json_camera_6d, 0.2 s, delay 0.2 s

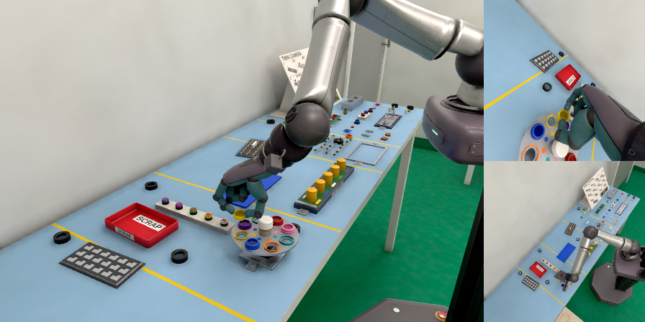R -5 110 779, -3 91 42, -93 -18 32, 11, tips 18 28 107, 18 64 109, 7 44 64, -10 42 56, -22 42 51. Base. Camera 517, 0 -91 -41
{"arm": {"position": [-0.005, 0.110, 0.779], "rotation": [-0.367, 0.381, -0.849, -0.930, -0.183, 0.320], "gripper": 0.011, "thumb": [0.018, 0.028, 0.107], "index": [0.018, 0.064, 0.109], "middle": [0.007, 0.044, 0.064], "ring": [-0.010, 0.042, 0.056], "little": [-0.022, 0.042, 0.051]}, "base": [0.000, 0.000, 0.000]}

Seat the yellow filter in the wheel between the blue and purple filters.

{"arm": {"position": [-0.003, 0.143, 0.790], "rotation": [-0.367, 0.380, -0.849, -0.930, -0.181, 0.320], "gripper": 0.000, "thumb": [0.017, 0.032, 0.105], "index": [0.019, 0.058, 0.106], "middle": [0.007, 0.044, 0.064], "ring": [-0.010, 0.042, 0.057], "little": [-0.021, 0.041, 0.051]}, "base": [0.000, 0.000, 0.000]}
